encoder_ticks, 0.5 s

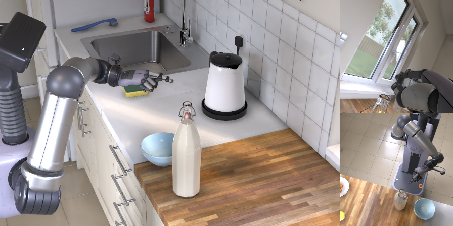R joints 160 -8 60 98 89 95 -39, 472 61 350, 71 -19 -68, 40 -69 60, 0, tips 28 66 79, 24 93 102, 5 34 54, -8 32 49. Torso joints 788. Camera -30 -1300 1133, 32 80 -51, 93 -37 -1
3865,1959,2725,3166,3059,3128,1608,0,28,66,79,24,93,102,5,34,54,-8,32,49,788

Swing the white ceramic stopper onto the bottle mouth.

3762,2006,2715,3328,2909,3019,1661,0,28,66,79,24,93,102,5,34,54,-8,32,49,788
